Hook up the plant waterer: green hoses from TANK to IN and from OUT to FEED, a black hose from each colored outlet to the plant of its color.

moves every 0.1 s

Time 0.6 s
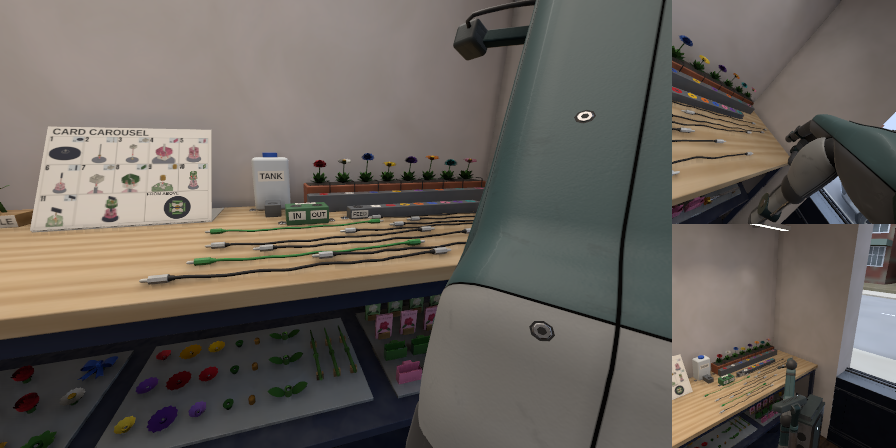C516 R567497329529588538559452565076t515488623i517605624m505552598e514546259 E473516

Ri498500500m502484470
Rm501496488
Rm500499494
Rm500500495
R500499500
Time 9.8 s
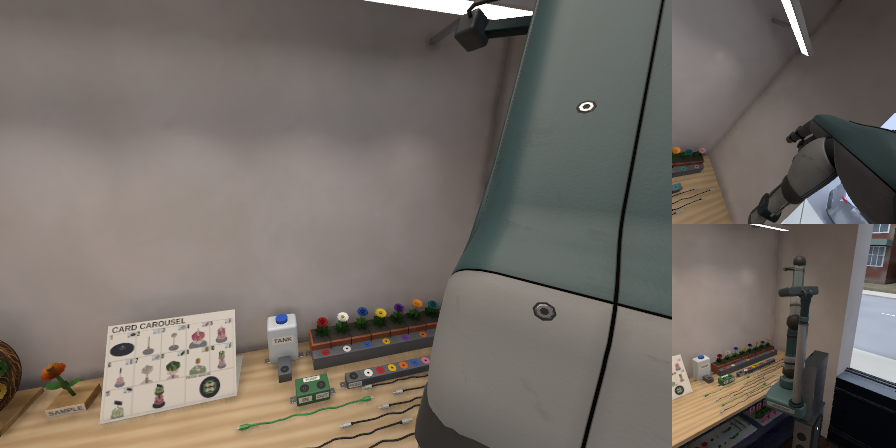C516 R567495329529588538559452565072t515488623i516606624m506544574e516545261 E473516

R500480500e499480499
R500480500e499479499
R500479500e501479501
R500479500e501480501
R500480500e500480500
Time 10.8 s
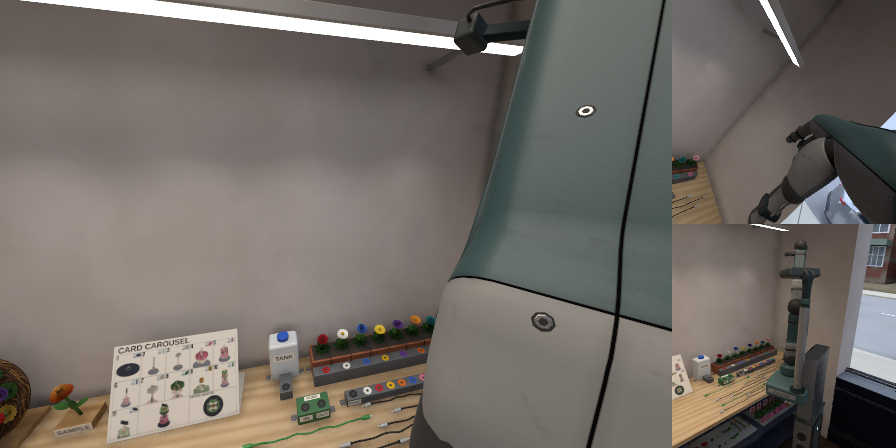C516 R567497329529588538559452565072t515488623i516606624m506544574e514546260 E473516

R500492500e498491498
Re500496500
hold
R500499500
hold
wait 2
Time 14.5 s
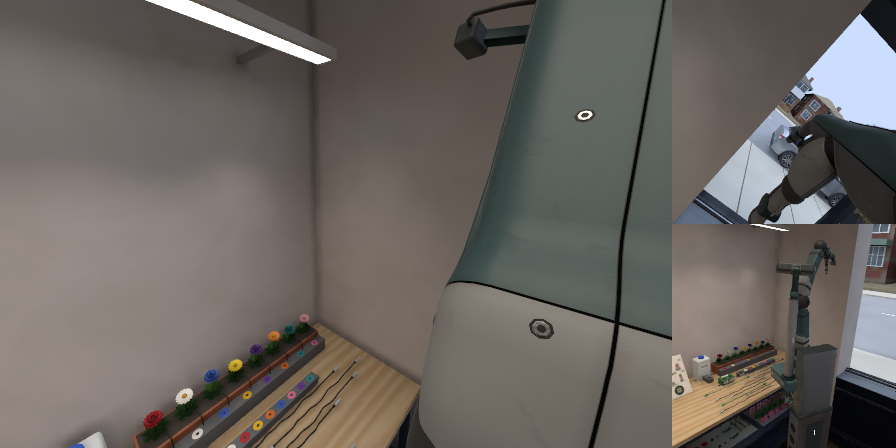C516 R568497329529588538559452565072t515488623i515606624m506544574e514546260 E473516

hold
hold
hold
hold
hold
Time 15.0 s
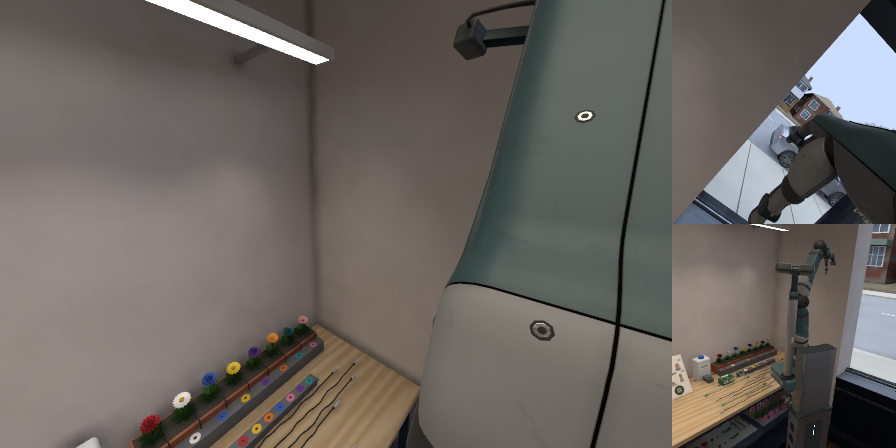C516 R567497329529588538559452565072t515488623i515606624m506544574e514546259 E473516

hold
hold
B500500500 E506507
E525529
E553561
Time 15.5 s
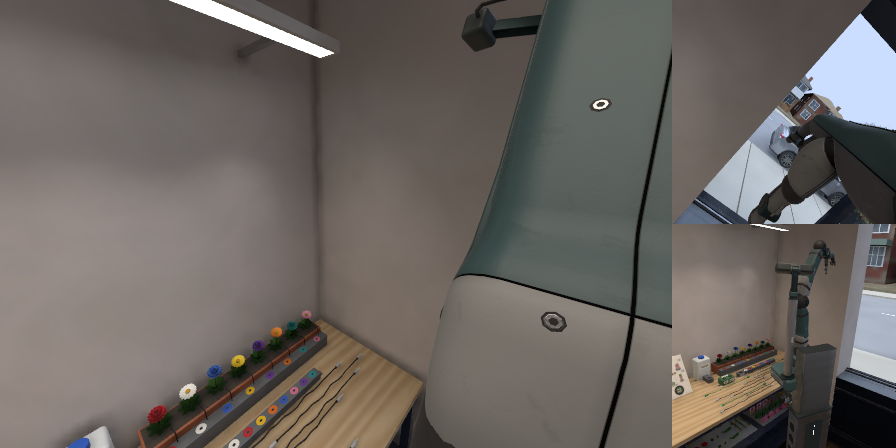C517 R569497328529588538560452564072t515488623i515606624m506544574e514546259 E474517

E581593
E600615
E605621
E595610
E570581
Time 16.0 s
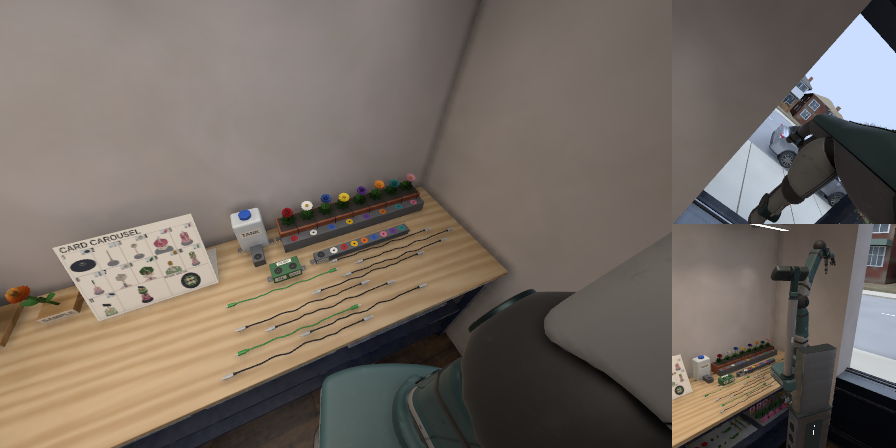C551 R610483286544588519584452527072t515488623i515606624m506544574e529532252 E503551

hold
hold
hold
hold
hold
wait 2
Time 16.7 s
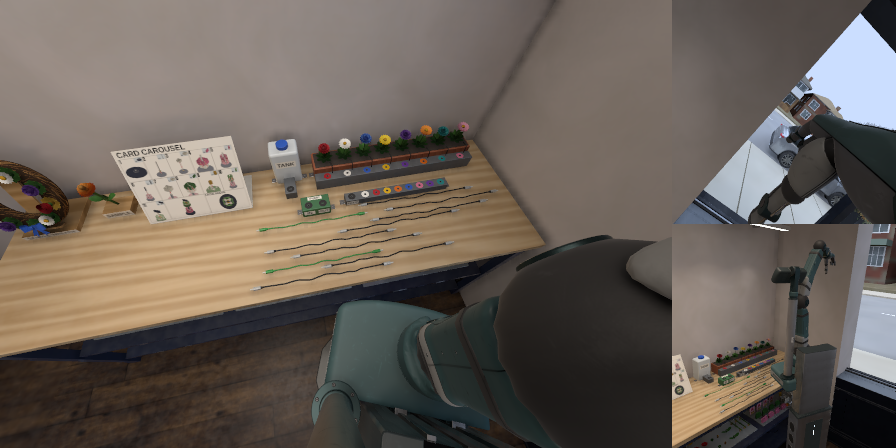C560 R617480273546588512587452515072t515488623i515606624m506544574e532529251 E511560

R515500504t500509502i500491502
R526501510500498500500t500512501i500489501
R517508522500494502500t500513501i500487500
R500515532501489505500t500510497i500489492
R491519542501486506500t500509492i500487485
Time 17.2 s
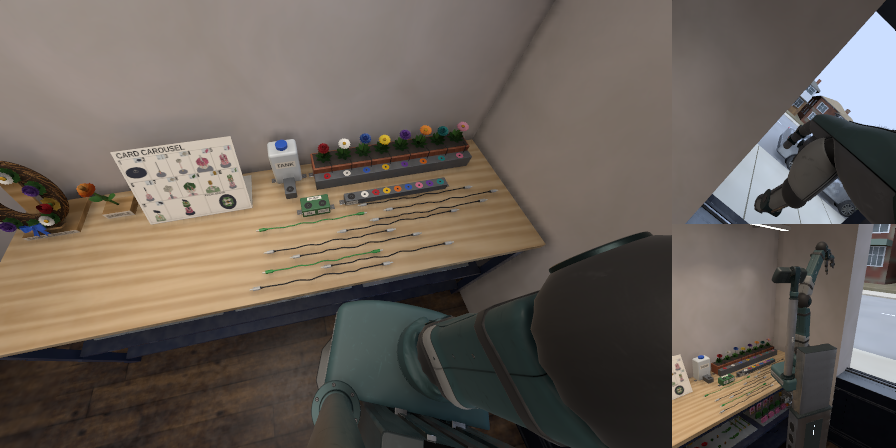C560 R622484282542589516587456522048t515503624i516588623m506544574e535529250 E511560

R495522551501484506500t500512483i500488484
R502525557501484506500t501510485i501490490
R503526559501485507500t500511490i501490496
R497525559500486506500t501511496i502489499
R492525559500486505500t501511499i500495500
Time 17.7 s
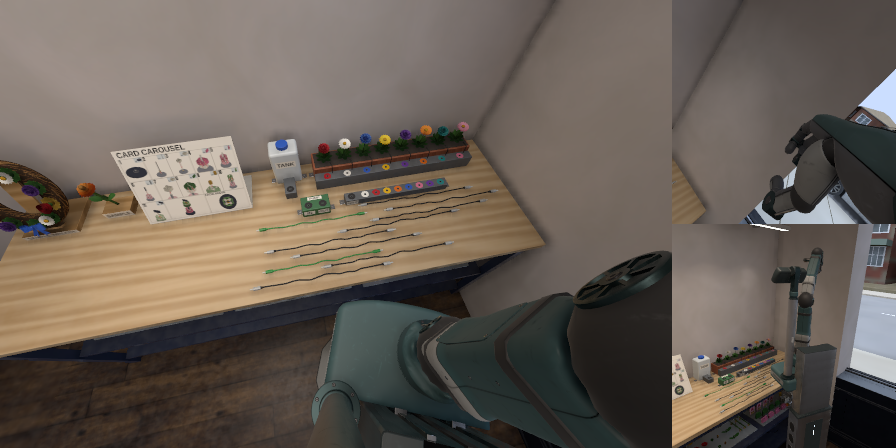C560 R621497311525593526582465546021t516521607i517569607m506544574e541528249 E511560

R489526558500487505500t501508500i500496501
R487527558500488505500t500502499i501495498m500500499
R483527557500488505500t500496500i500498500m500500501
R479528555500488505500t501500500m500500501
R476529553500489504500t501504499i501495499m500499500
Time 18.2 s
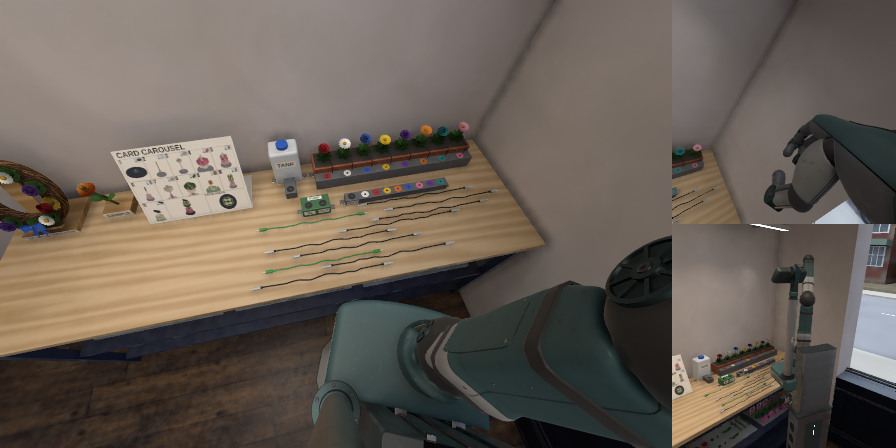C560 R614512341510595529572473564014t517525606i517565608m506544574e546528252 E511560

R474529552500489504500t501515494i503486493m500500497
R472529550499490504500t500503499i501497499m500500499
R470531549499490504500t499497502i498507503m500500501
R467531546500491504500m500500502
R465532544500491504500
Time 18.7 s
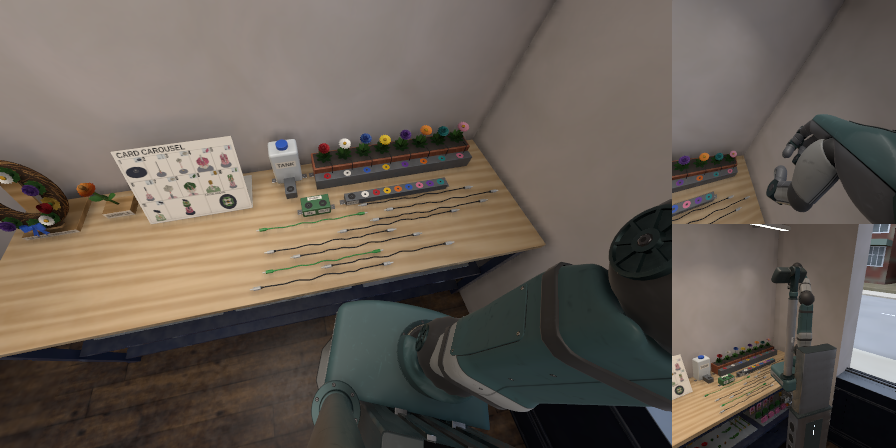C560 R601527364500596527561478576007t517531605i518562607m506543574e550528258 E511560

R463532542499491503500i500501500
R461533541499491503500
R460534538499492503500
R459534535499492503500
R458535533500493503500
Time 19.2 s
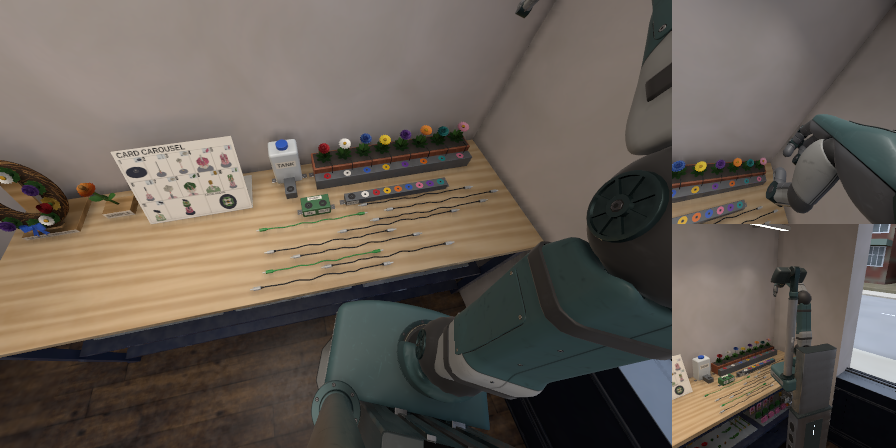C560 R581545386490596524549484586010t517529606i518565608m506543574e552529267 E511560

R457536532500493503500
R456536529499493503500
R455537527499493503500
R455537524500493503500
R454538522500494503500
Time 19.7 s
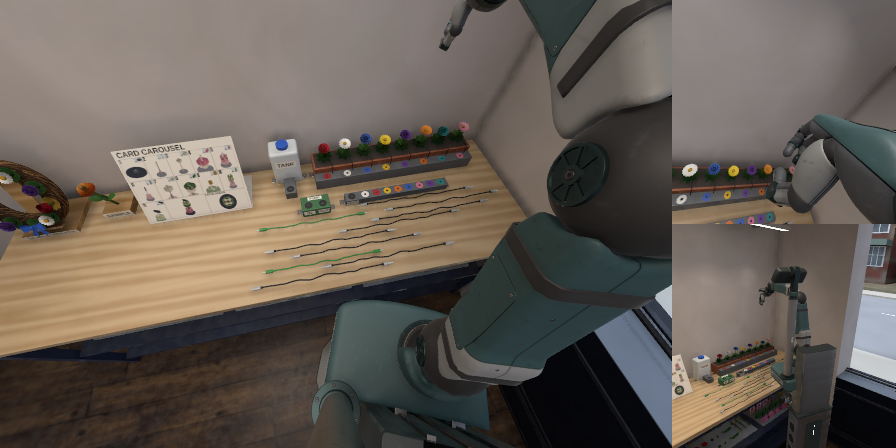C560 R556567403481596520536487592010t517529606i518565608m506543574e550531276 E511560

R454539520499494503500
R454539518499494502500
R453539516500494502500
R453540513500494503500
R454540510500495503500
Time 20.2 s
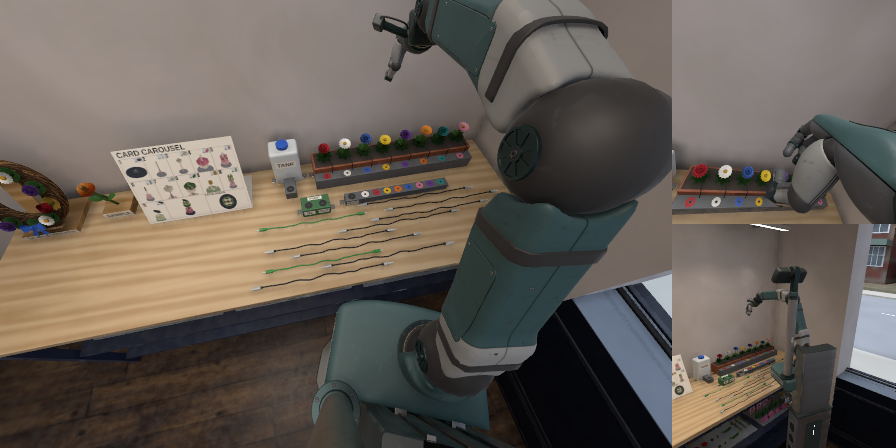C560 R531589412475595516526490596010t517529606i518565608m506543574e546534287 E511560

R454541509500494502500
R454542507499494502500
R455543504499495503500
R455543502500495503500
R455542500500495503500
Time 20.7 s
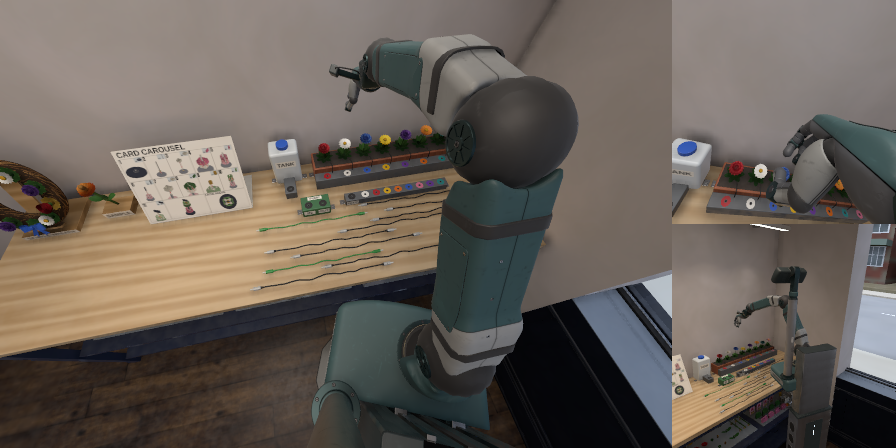C560 R506612415469594512516492598010t517529606i518565608m506543574e539540297 E511560

R456543498499495502500
R457544496499495502500
R458545494500496503500
R458545492500496503500
R459545490499495502500
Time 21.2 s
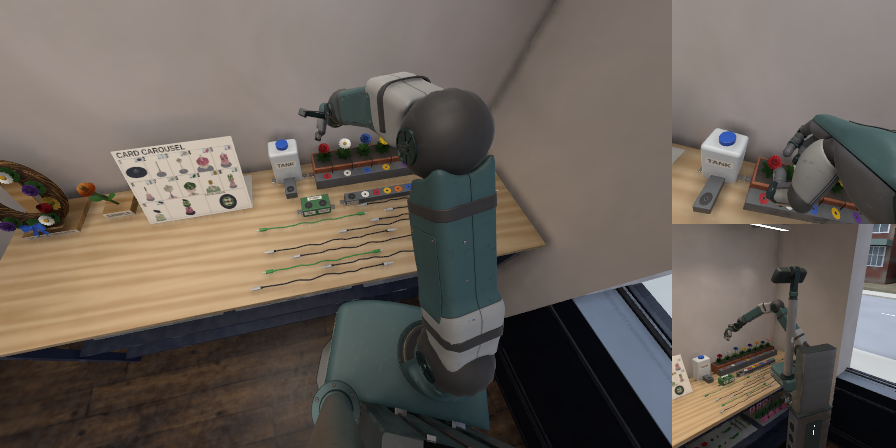C560 R483637413464593508507494600010t517529606i518565608m506543574e529549307 E511560

R460545488499495502500
R461545486500496502500
R463546484499496502500
R464547482499496502500
R465547480500496502500
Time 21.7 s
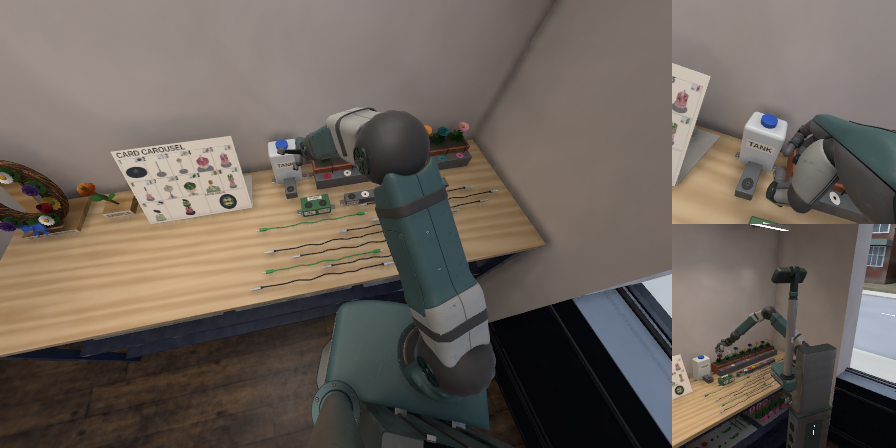C560 R462662405461592503499497600010t517529606i518565608m506543574e517560314 E511560

R466546478500496502500
R468546476499496502500
R469547474499496502500
R471547473499496502500
R473546471499496502500
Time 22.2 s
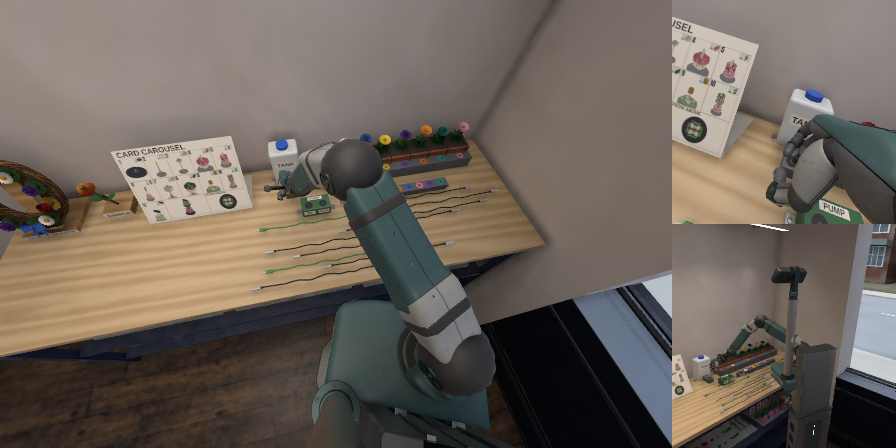C560 R445688391457590498490498600010t517529606i518565608m506543574e505575317 E511560

R474546470499496502500
R477544470499496502500
R481540472499496501500
R486531478499497501500
R490520484
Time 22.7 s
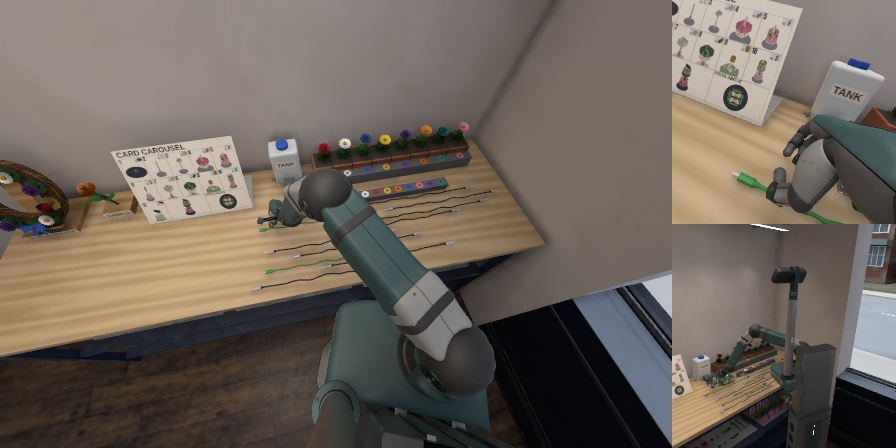C560 R433711376456589493483500599010t517529606i518565608m506543574e495591317 E511560

R495510492500499501500
R499503497
hold
hold
R492506496499499501500
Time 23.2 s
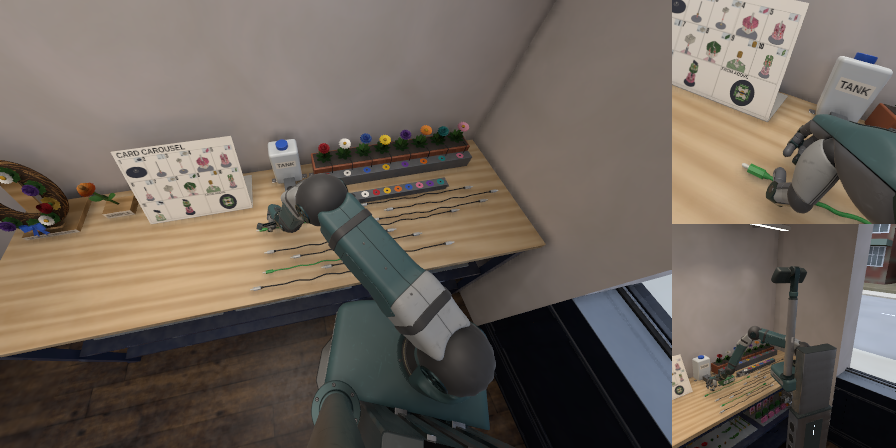C560 R432713374455589492482500598010t517529606i518565608m506543574e493593316 E511560

R484514493499499502500
R485517494
R490517496500499501500t501505500i501495500
R495514497
R498510499i500495500
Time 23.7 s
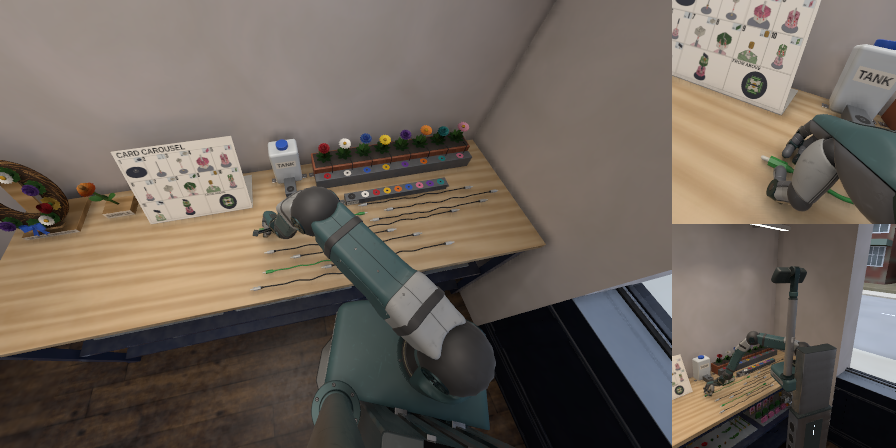C560 R426722371453588491481500598005t518532607i518561608m506543574e490601315 E511560

R499505500t500502500i500495500
R500502500i500495500
Rt500498499i500499499
Rt500499499m500500497
Rt500502499i500498499
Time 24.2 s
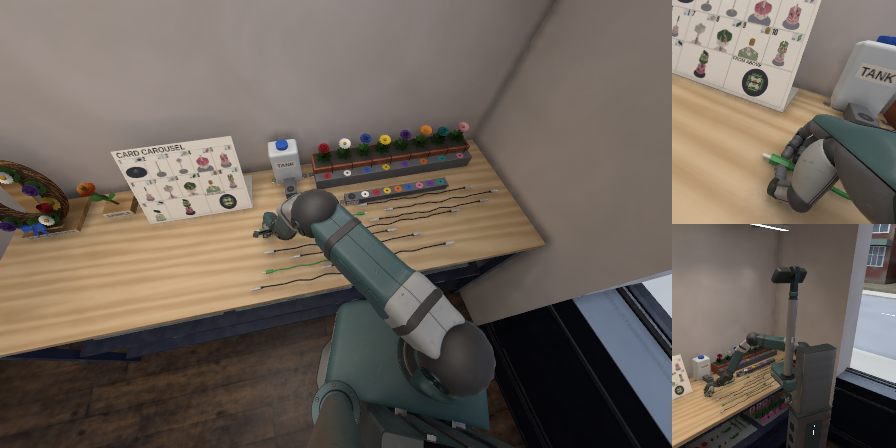C560 R425723371453588491481500598003t518532606i518558608m506543574e490603316 E511560

R501501500m500500497
Rm500500497
R500501500500501502500
R500502499499506508500m500500498
R501502499499511516500
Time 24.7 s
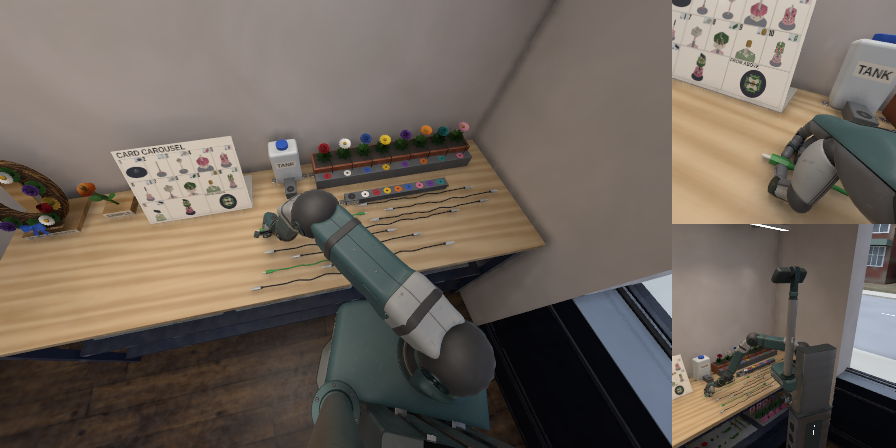C560 R425723371448585492485500599002t518533606i518558608m506544569e490604316 E511560

R501502499499513519500
R500503499498511519500
R500502500499507512500
hold
hold
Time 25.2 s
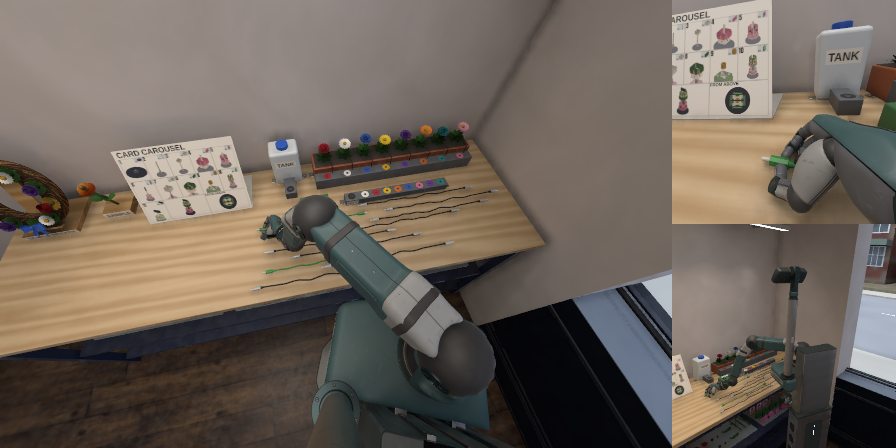C560 R425723372428570500500500600002t518534606i518558608m506544568e489608316 E511560

hold
R500500500t500505498i501494498
R500495499t501510495i502489494m500500499
R500487499t501515492i503485491m500501498
R500475498502498499500m500500497
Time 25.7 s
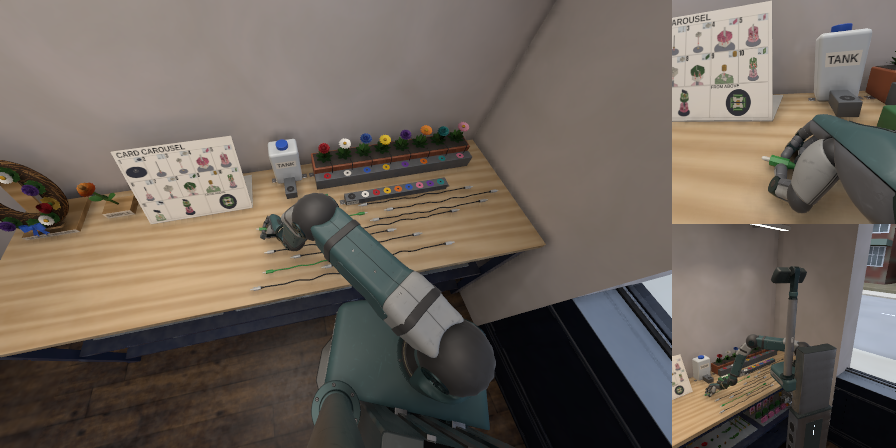C560 R425720371428570500500500600002t518534606i518557608m506544567e490606316 E511560

R501464495505496496500m500500497
R503455490508492492500m500500497
R505452485511488489500m500501498
R506460480514486487500
R507473476516484486500
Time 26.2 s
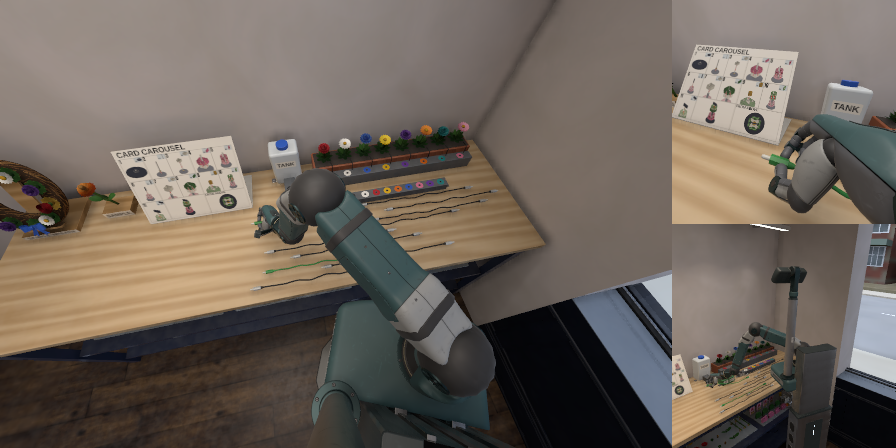C560 R428698365440580502482484597002t518534606i519557608m506545563e492583311 E511560

R507483474516484486500
R508488473515484487500
R508492473516484487500
R508495473516484487500
R508497472516484487500
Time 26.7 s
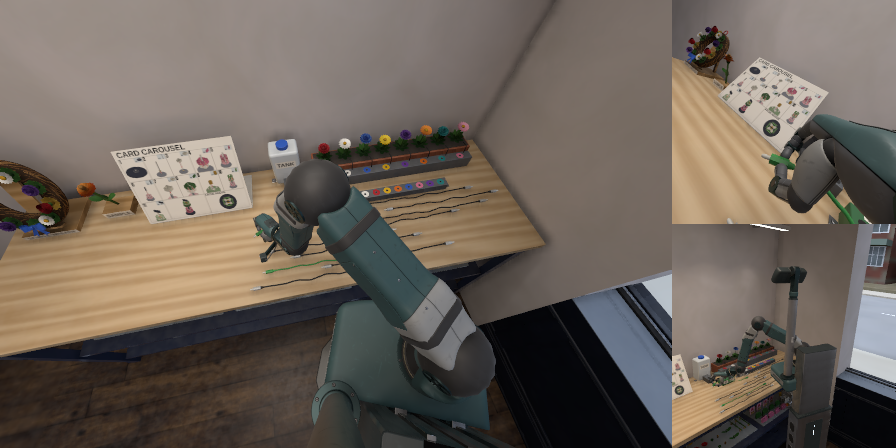C560 R433693351460591514448465578002t518534606i519557608m506545563e493572305 E511560

R508498472516484487500
R508498473516484487500
R508498475517484487500
R509498481517485487500
R509497491517486487500
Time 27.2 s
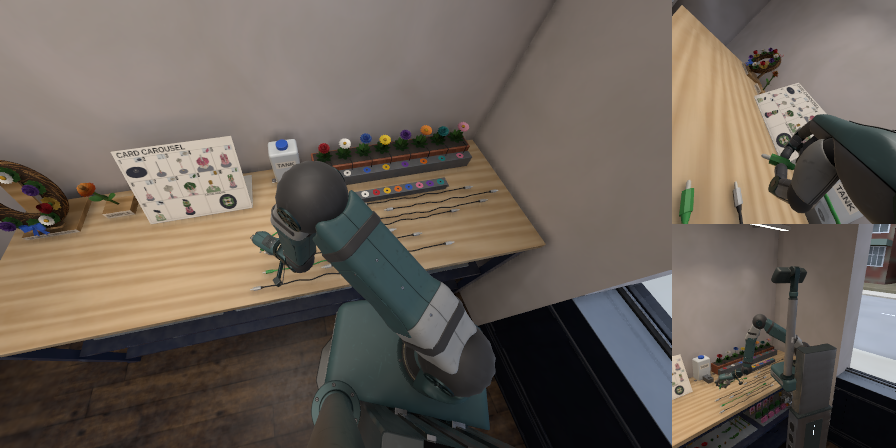C560 R439691339476591534419462545002t518534606i519557608m506545563e492568299 E511560

R509497514516491488500
R509497537515496489500
R508497551512500491500
R507497557509502492500
R507496560508503493500
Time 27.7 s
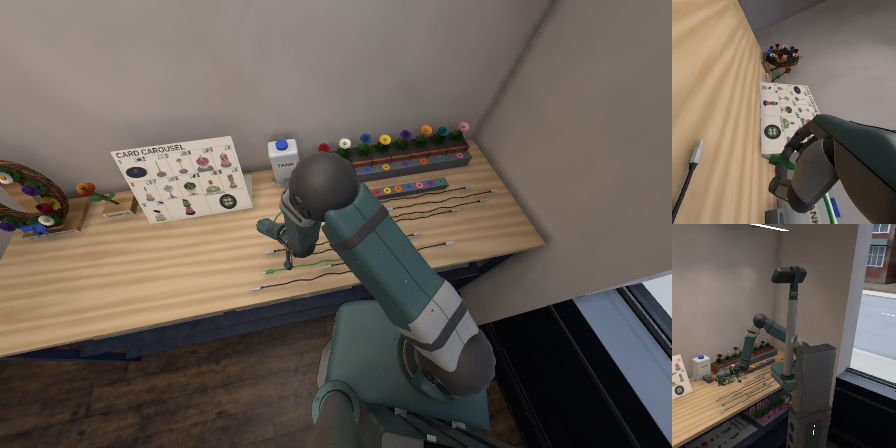C560 R444689359490583555410469530002t518534606i519557608m506545563e496569305 E511560

R507496561508503493500
R508497560508502492500
R507497560508502492500
R507498560507501492500
R507501560508500491500
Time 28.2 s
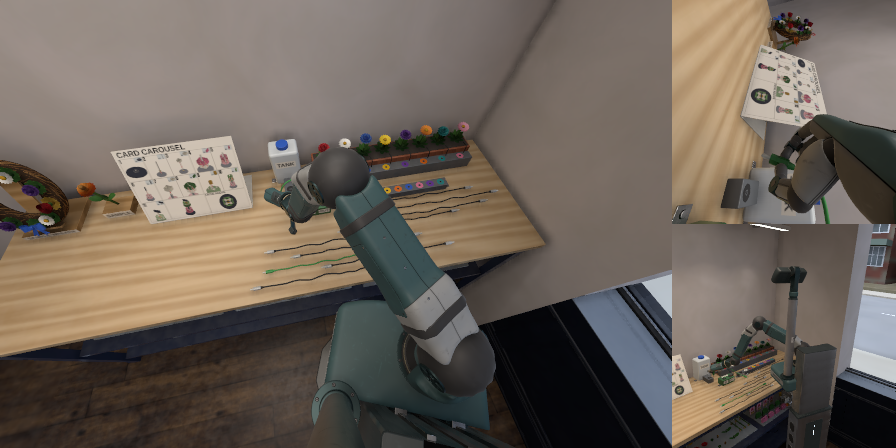C560 R448688393504575566407479529002t518534606i519557608m506545563e502577316 E511560

R507510557509499490500
R506520552509498489500
R504525540509497490500
R503525527507496491500
R502520516505497494500
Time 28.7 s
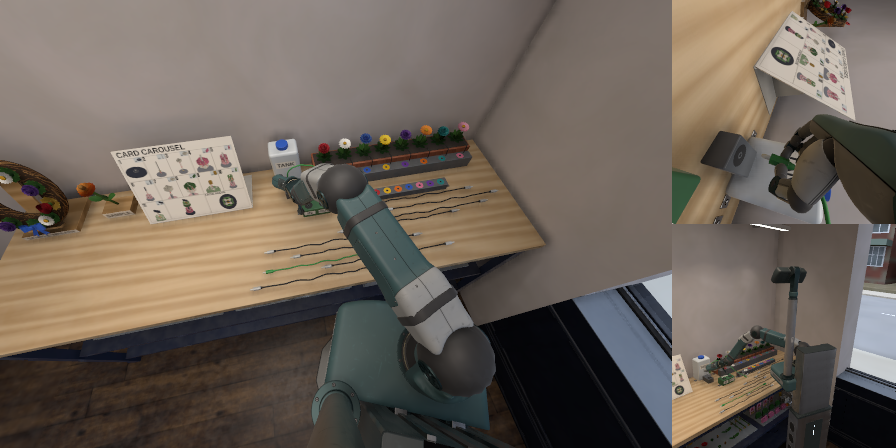C560 R451697418514562577403494522002t518534606i519557608m506545563e503597325 E511560

R501514509504498496500
R500507504
hold
hold
hold
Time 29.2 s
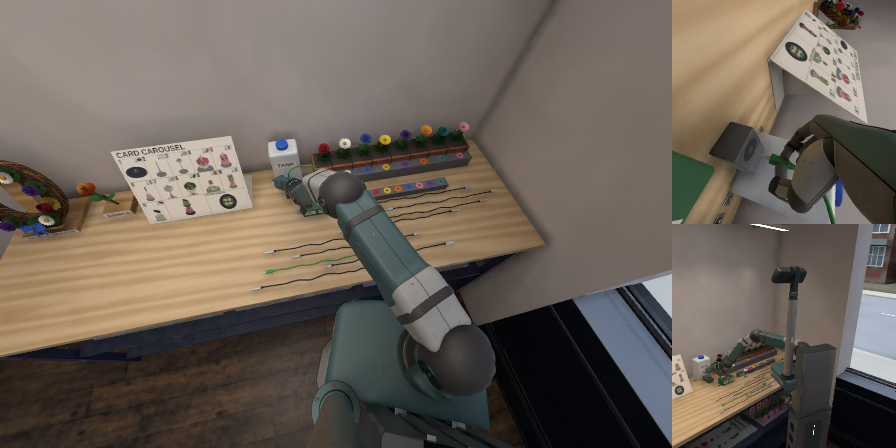C560 R451701421514559580402496520002t518534606i519557608m506545563e503602326 E511560

hold
hold
R500502498503499500500
R499504497506498500500t502517490i503484490
R499505497507498500500
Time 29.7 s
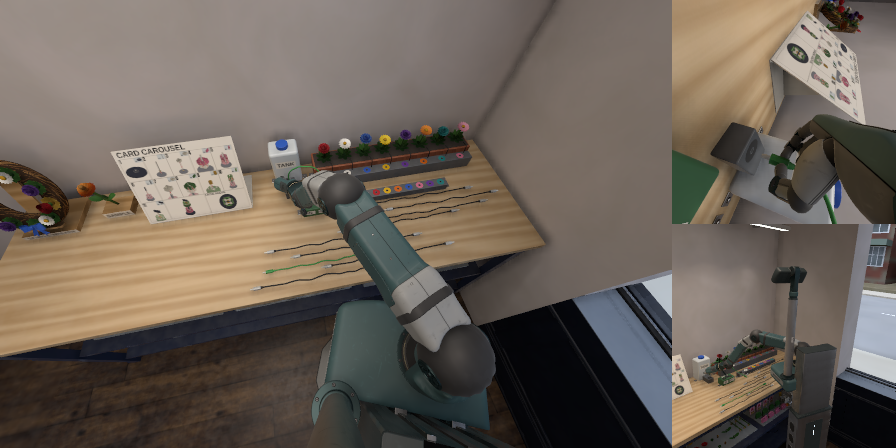C560 R450702420513555582402495519002t518534606i519557608m506545563e503603326 E511560

R499505498506498499500
R500506499504499499500
R500507499
R500507500
R500507500
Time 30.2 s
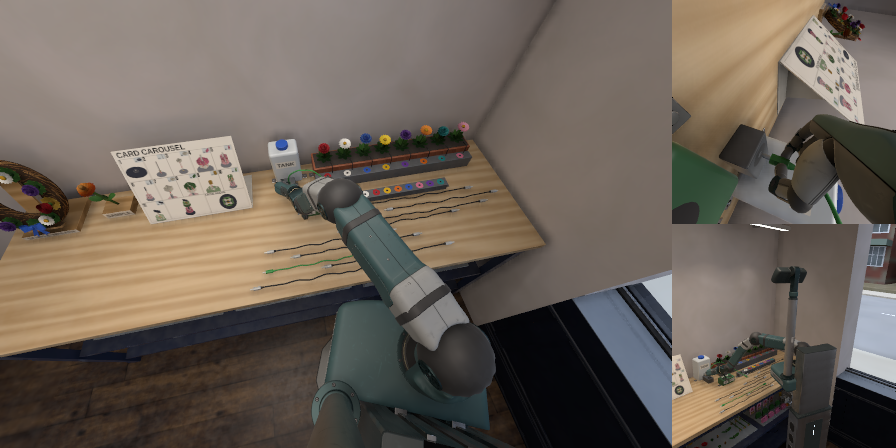C560 R450705420512550586401495516002t518534606i518557608m506545563e502607326 E511560

R501508500
R501508499
R501507499
hold
hold
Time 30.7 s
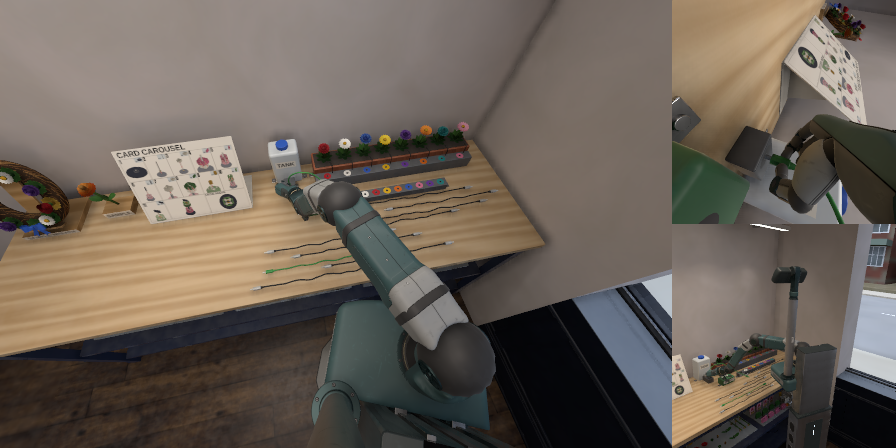C560 R450707420512550586402494516001t517534606i518557608m506545563e502610326 E511560

hold
hold
R501507500t503518490i504482489
R501509500t503519489i504482488
R501512500
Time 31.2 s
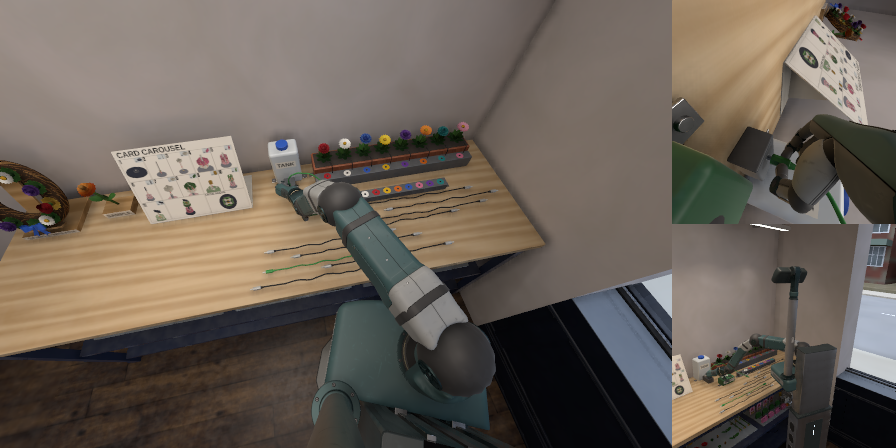C560 R450707420512550586402494516001t517535606i518557608m506545563e502610326 E511560

R502513500
R502516499
R502515499
hold
hold
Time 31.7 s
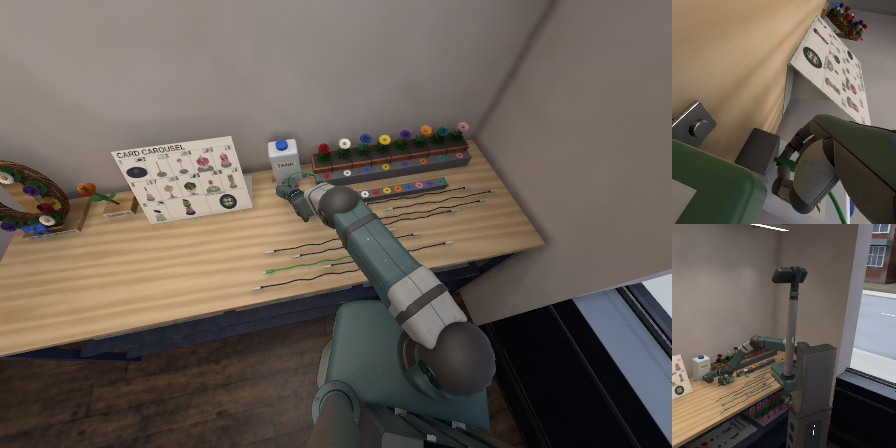C560 R450710421511549586402494517001t515535605i518557608m506545563e502614327 E511560

hold
R502508498
R502506498t504514493i503485491
R501503499t501505498i501495498
R501501499t500499500i500501500
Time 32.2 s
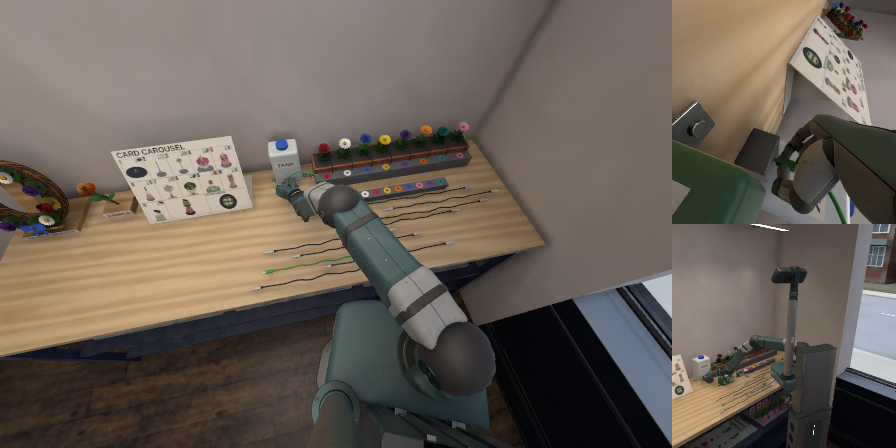C560 R450710420512550586402494517001t515535606i519557608m506545563e502612326 E511560

R501501500t500497500i500503500
R501500500500500500500t499495500i499504500
R501497500t501492502i499508499m500499505
R500494500t502495500i499506499m500498507
R500493500t503499500m500499507
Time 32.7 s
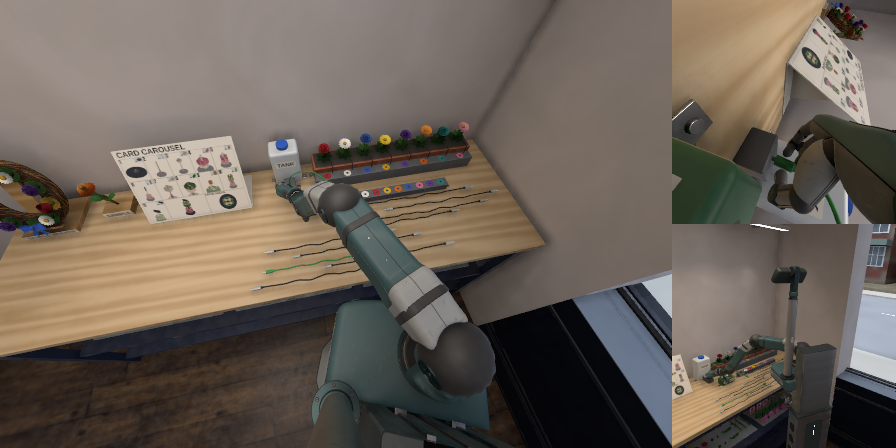C560 R450709420512550586402495517012t515527607i517566608m507543568e502611326 E511560

R500494500i500500501m500500506
Ri500499500
hold
Rm500500501
hold
R500499500
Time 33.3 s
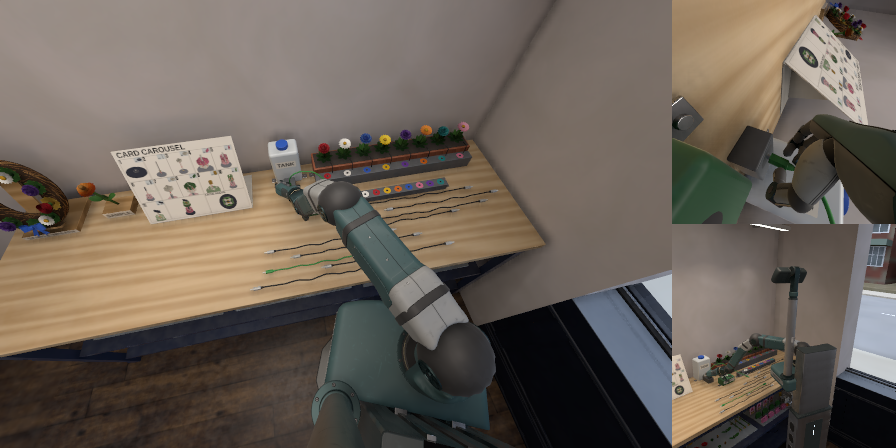C560 R450707420512550586402495517011t517528606i517566608m507543574e502610326 E511560

R501496501
R501493501t501505500i501495500
R501492501
R501493501i500495500
Rt500502500i500495500
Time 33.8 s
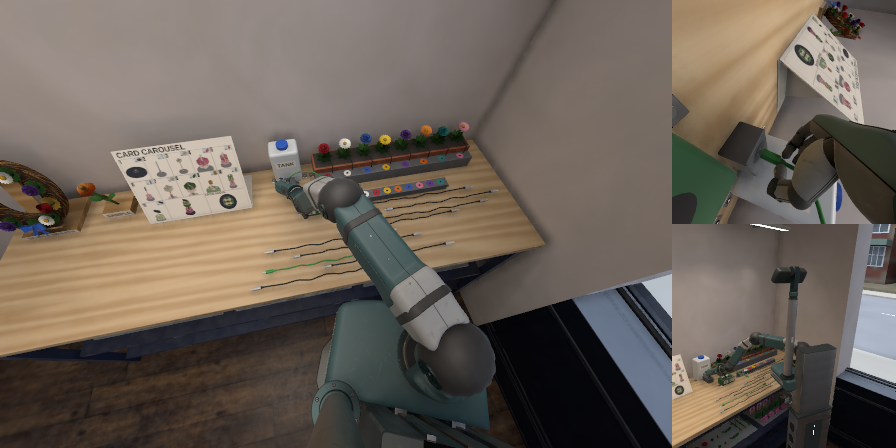C560 R451704420512550586402495517003t518533606i518560608m507543574e503607326 E511560

R500499501500500500500i501495500
Rt500502500i501495500
Rt500503500i501495500
Rt500499500i500498500
Rt500503497i500496497m500500499
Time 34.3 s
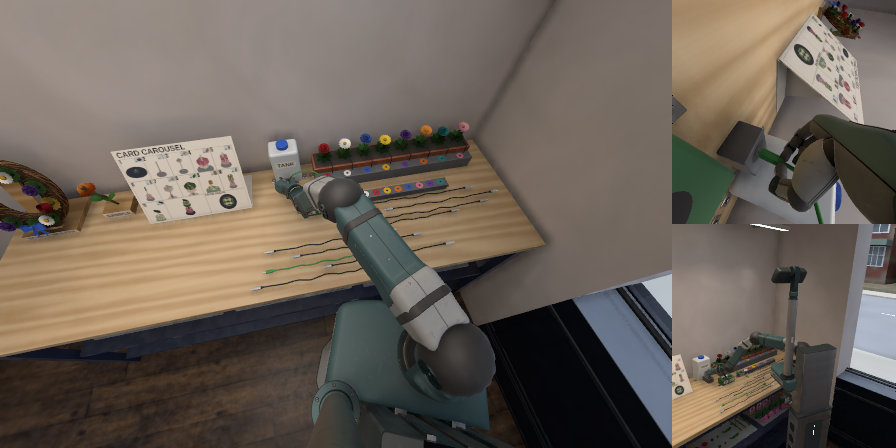C560 R451704421512550586402495517000t518535607i519555608m507543574e503607326 E511560

Rt501510495i502490494m500500497
R500501500t502515492i503487491
R500503499i502487492m500500497
R500507498m500500497
R500510498m500500497
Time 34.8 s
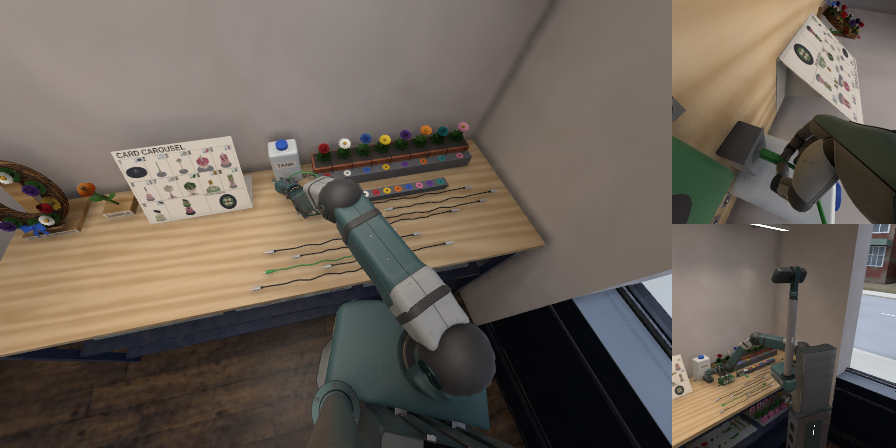C560 R450704421512549586402494517000t517537605i519554607m507543569e502607326 E511560

R501514497i503487492m500500497
R501518497m500500497
R502521497
Rm500500497
hold
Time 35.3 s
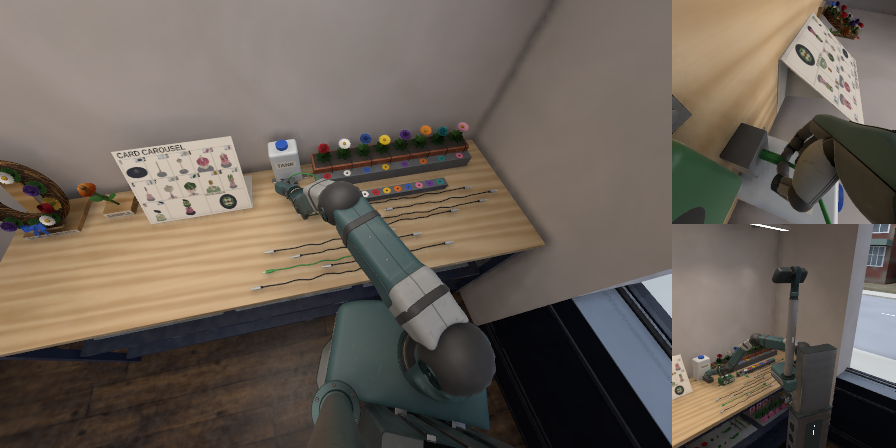C560 R450705421511549586402493517000t517537605i519554607m507543565e502610327 E511560

R502517497
Rm500501499
R502516497
R502512498
R502507498i503487493m500501499
R502503498t502508496i502493496m500500502
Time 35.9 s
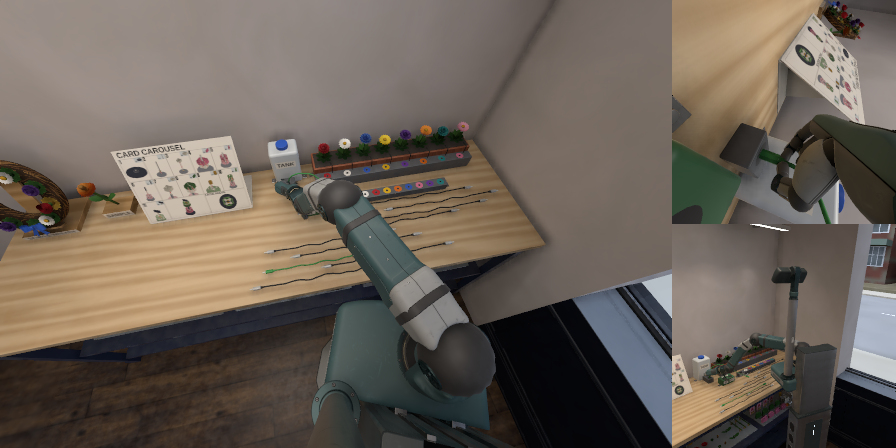C560 R450705421512550586402494517000t517537605i519554607m507545563e502608326 E511560

R501499499t501498499i500503499m500499507
R501498499t500492502i498511500m500499507
Rt500491501i497511500m500500506
Rt500493502m499500506
R500499500t500497500
